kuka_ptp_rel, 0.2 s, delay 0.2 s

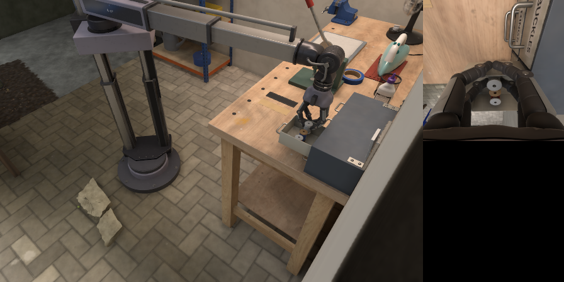R joints -52 270 293 -4 -91 7, 700 812 123, 5 -5 -100, 71 71 0, 0, tips 18 -8 146, 18 5 146, -18 16 147, -18 -13 147. Torso joints 919. Camera 1432 405 820, -70 4 -71, 9 100 -3

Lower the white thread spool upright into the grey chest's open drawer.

SET_torso({t1 1.8})
